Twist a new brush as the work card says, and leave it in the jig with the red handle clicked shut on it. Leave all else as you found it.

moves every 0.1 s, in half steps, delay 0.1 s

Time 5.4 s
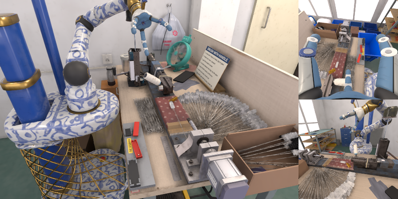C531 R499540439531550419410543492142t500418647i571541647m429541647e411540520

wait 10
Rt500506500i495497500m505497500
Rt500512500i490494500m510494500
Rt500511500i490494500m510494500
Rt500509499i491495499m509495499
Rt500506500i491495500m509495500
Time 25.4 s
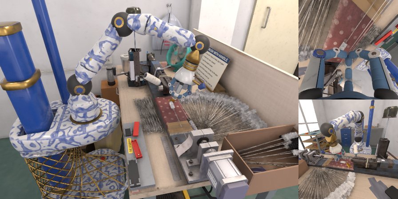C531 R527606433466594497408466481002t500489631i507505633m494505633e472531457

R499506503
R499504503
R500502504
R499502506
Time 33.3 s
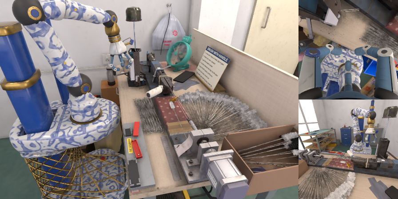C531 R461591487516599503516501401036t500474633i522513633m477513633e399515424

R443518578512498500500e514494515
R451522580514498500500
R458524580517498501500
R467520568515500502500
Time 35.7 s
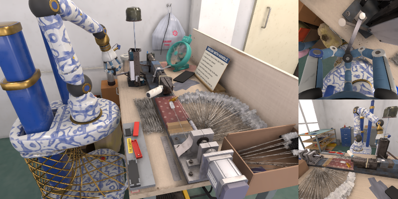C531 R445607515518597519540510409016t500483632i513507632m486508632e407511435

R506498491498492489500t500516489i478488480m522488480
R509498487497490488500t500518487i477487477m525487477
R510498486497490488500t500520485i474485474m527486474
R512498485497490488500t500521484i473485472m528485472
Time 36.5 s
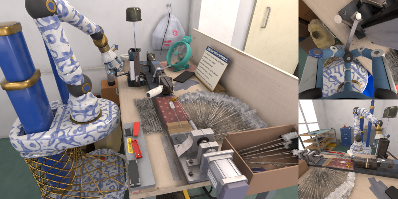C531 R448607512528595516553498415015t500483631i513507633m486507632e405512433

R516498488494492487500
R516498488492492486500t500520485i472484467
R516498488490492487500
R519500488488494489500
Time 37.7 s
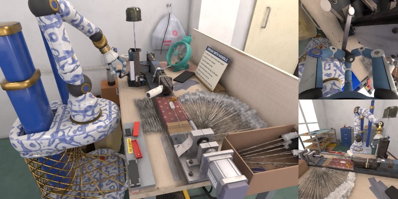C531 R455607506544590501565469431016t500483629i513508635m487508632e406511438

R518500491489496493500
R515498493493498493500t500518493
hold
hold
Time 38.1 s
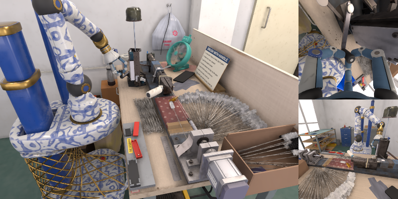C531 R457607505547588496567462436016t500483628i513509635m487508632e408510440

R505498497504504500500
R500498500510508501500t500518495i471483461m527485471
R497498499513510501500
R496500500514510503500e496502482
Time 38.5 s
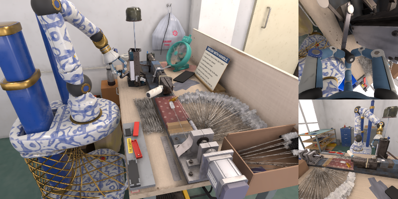C531 R457607506546589498566465434016t500483628i513508635m487507632e407511439

R495500503515510505500
R495500503515508505500t500519492i471484460
R493500504515510505500
R494500506513512506500t500521489m528488472
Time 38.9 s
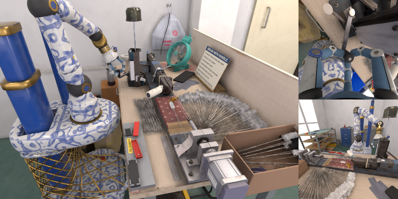C531 R453607507540591506563478425016t500481632i513506634m486506632e406511435

R494500506511510507500
R494500506511510507500
R494498506513512509500
R494498509511512510500t500522486i472486462m528489474
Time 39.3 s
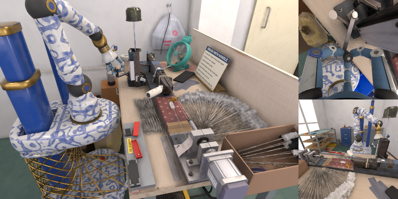C531 R450607509534593512558489419016t500481633i513505633m486505631e405512433

R492498510511512510500
R492498510511512510500
R492496510509512511500i473487465m528489476
R493496511509512511500
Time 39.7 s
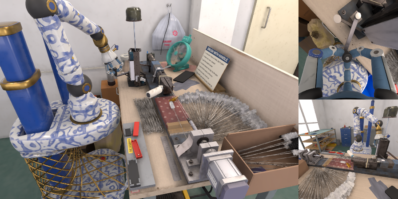C531 R448607512527595516551500414015t500481634i512505632m486505630e406512433

R493496511508512509500
R494496509505510508500t500523484i473487467
R498496504503506505500
R500496500
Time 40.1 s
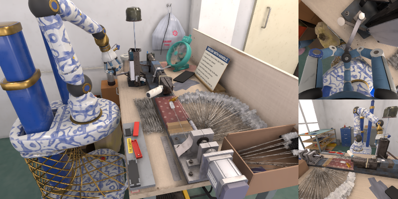C531 R446608515520596517543507410015t500481634i512505631m486505631e407511435

hold
hold
Rt500523482
hold
R500494500
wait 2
Rt500513492i484492486m516493490
Rt500499500i499500500m501499500
R499494498i501500500m500500501
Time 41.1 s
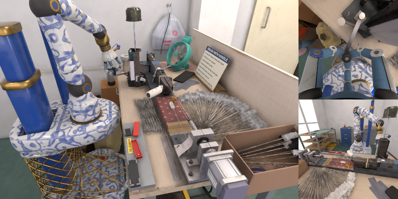C531 R445607515519597517543508410015t500481635i512506632m486506631e407511435

Rt500498499i501500499m499501499
Rt500499499i501500499m498501499
Rt500498499i501501499m498501499
Rt500496499i506504500m496503501
Rt500497498i507505500m496504501
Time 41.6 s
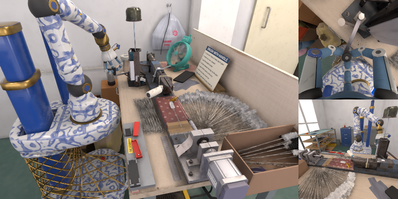C531 R445607515520596518543508410021t500478635i514507632m484507631e407511435

Rt500500498i505504500
Rt500502499i502502501
Rm499501501
hold
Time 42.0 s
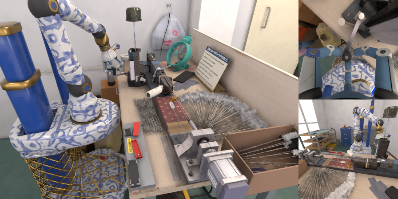C531 R445607515520596518543508410030t500476633i520511632m480510632e407511434

R500488500
R502470499m500501500
R503460493501502502500
R506462487499506503500
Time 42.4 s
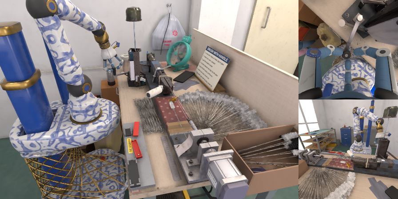C531 R446602514520596518542509410030t500477633i520512633m480511633e406512433

R511470472498514504500
R520476452497524507500
R526480439494530509500
R528482435492532510500e486506481
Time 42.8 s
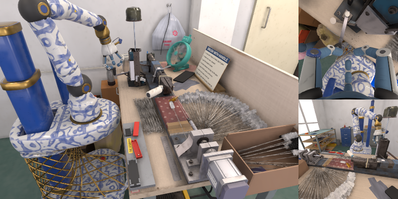C531 R448597508518597516532509406030t500477633i520512633m480512633e402513428

R529484437494532509500
R533488439495532508500
R539492450498532508500
R547496459501532509500
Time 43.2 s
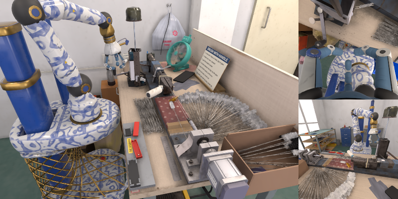C531 R455593492513599508504507400030t500477633i520512633m480512633e398515425

R553502467504532510500
R554504473505532508500
R556506477508532509500
R556508479508532509500
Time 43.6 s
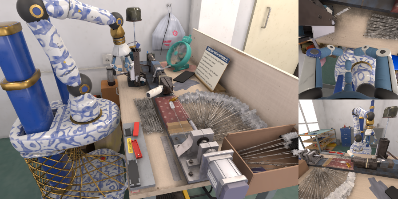C531 R467593485507599509479511403030t500477633i520512633m480512633e400513429

R554510488506530510500
R547512499507528512500
R541516512508526516500
R535520525507526519500
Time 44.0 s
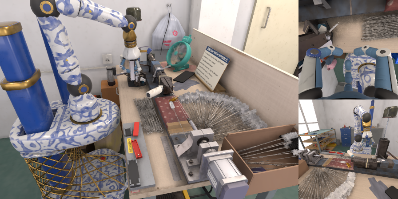C531 R477596484502599514459513410030t500477633i520512633m480512633e408511436

R532524532507524522500
R530524533508524524500
R529524536507524522500
R526524538507522522500
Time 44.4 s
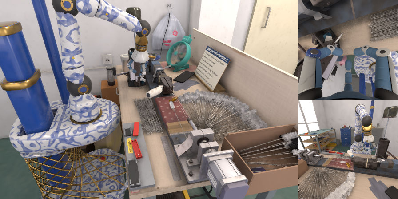C531 R484601491486597520438507422030t500477633i520512633m480512633e422510446

R517526539504520518500
R504526540501516513500
R495520534500510507500
R496510517501504502500
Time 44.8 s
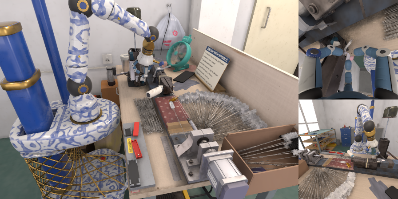C531 R487607500477594524428500431030t500477633i520512633m480512633e433512455

hold
hold
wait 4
R500502500
hold
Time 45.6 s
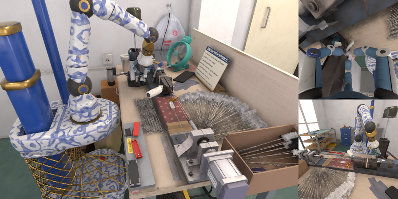C531 R486607501477594525427500432030t500477633i520512633m480512633e434512456

hold
hold
R502510496t500505500i495497500m504497500
R503522493501498502500
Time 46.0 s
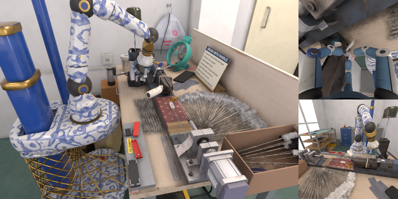C531 R486608501477594525427500432030t500477633i520511633m480512633e434512456

R502526496t500505500i495497500m504497500
R502524499t500504500i495497500m505498500
R500516500t500504500i495497500m505498500
R500510500t500504500i495497500m505498500
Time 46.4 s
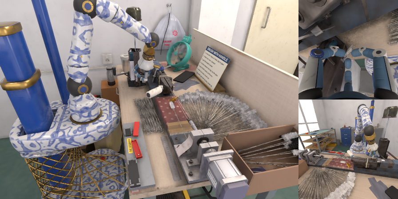C531 R487613501476594525428500431017t500483633i514508633m486508633e437513457

Rt500504500i495497500m504497500
Rt500505500i495497500m504497500
R499500498t500505500i495497500m504497500
Rt500501499i498499498m501499499
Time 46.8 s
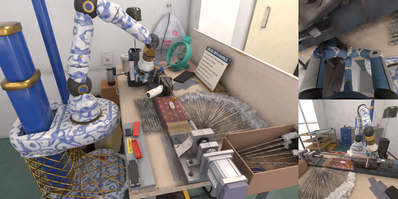C531 R487614501476594525428500431006t500488633i509505634m490506633e438513458

R500500500t500502497i496497496m503498497
Rt500504496i494496494m505497495
Rt500505496
Rt500505497m505496497
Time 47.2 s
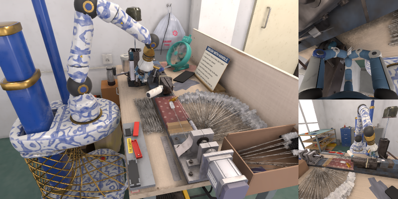C531 R487614501476594525428500431003t500488632i507505632m493505631e437513458

Ri495495496m503496498
hold
R500496500m502496498
R502482496
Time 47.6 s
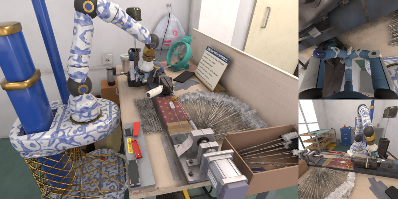C531 R487614501476594525428500431003t500488632i507505633m493505631e438513458

R508464490500502500500
R517452475498510501500
R528450459497516499500
R539448442500522500500
